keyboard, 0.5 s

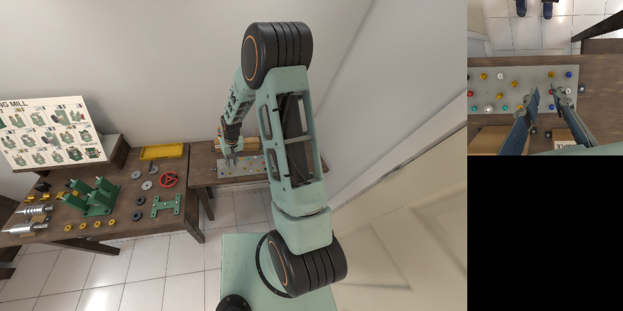R -9 672 476, 0 100 1, -93 0 -36, 26. Base. Camera 734, 0 79 62, 100 0 0

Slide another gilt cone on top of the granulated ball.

> a11 f7 s18
